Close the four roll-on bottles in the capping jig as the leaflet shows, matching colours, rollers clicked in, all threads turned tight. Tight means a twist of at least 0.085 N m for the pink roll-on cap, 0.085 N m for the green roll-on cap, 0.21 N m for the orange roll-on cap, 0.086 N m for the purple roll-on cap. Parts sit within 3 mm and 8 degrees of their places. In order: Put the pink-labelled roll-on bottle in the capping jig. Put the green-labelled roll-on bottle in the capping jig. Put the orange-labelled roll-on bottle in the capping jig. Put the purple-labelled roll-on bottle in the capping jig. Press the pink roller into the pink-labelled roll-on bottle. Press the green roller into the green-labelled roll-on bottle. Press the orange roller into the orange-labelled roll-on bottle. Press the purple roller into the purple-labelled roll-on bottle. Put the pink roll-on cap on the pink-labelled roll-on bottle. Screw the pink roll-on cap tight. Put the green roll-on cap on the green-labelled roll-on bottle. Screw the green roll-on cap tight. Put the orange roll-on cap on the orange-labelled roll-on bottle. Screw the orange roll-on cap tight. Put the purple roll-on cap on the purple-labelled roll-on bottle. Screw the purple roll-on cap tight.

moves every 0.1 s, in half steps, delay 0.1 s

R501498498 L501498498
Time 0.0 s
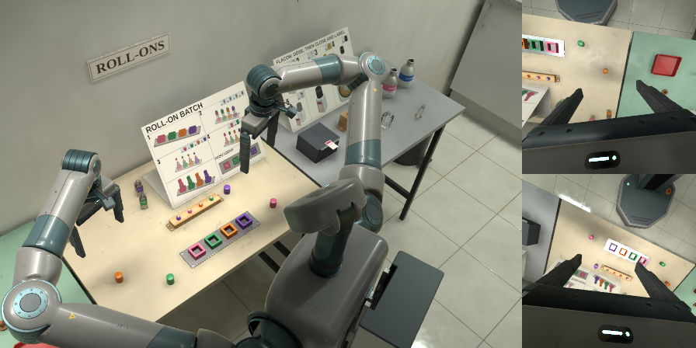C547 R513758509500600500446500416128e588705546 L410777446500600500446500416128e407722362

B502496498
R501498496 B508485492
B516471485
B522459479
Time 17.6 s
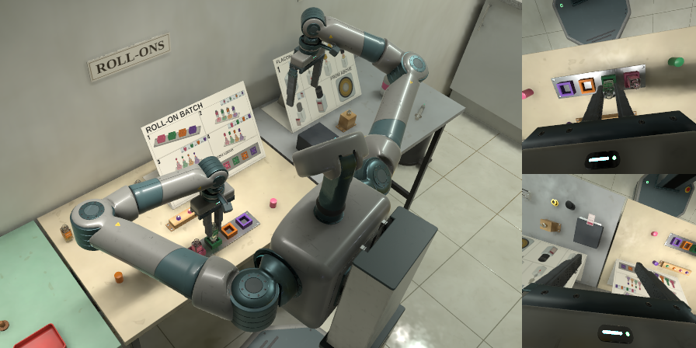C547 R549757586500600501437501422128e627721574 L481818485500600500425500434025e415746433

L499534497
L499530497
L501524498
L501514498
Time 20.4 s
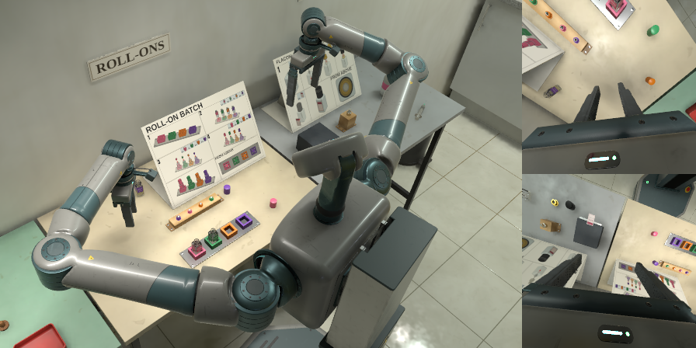C547 R549757586500600501437501422128e627721574 L417805485501600500508500400044e405738401

L355498497501446503500
L355498497501446503500
L355500497501446503500
L358508496501446503500
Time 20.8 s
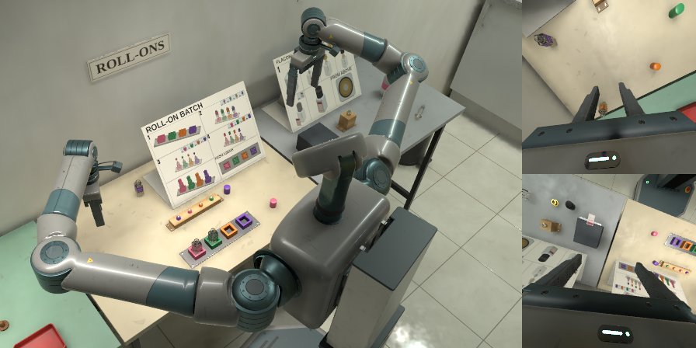C547 R549757586500600501437501422128e627721574 L393804484501600500538500408048e404739399

L360520497501446503500
L383538497501454503503
L419552498501468503500
L455550498500482504500
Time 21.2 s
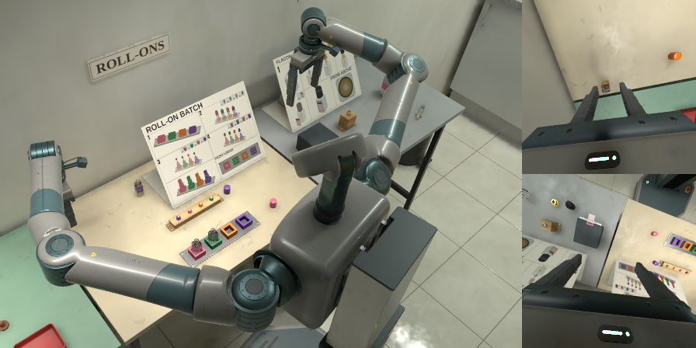C547 R549757586500600501437501422128e627721574 L371808484502600500563499423051e405741405

hold
hold
L500502500
hold
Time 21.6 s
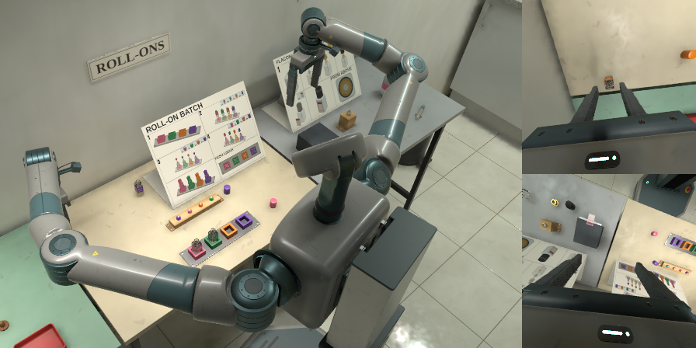C547 R549757585500600501437501422128e627721574 L367814484500600500568500426051e406744407

hold
hold
hold
L502514497
L504530497
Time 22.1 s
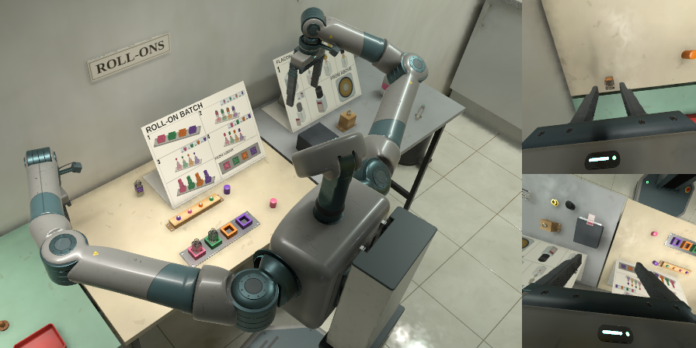C547 R549757586500600501437501422128e627721574 L367814484500600500567500426051e406744408

L503550495501498498500e502522505
L502556497
L502552497
L501538498500500500500
